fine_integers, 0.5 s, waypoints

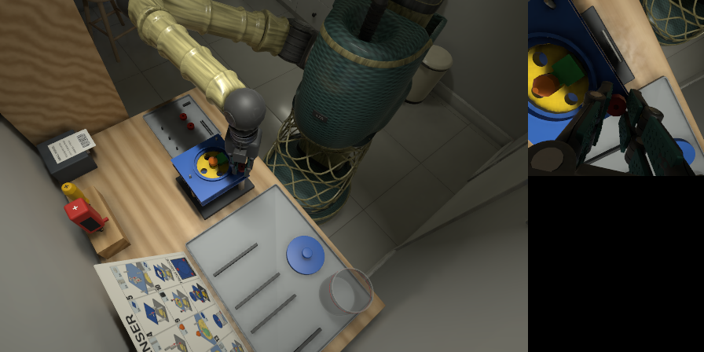R 583 -52 163, 0 0 -100, -44 90 0, 20. Camera 916 192 879, -42 -22 -88, -60 80 9
58314,-5150,16286,7146,-30544,6,2012

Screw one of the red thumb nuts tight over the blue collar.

58265,-5119,16365,-8882,-30061,12,1431
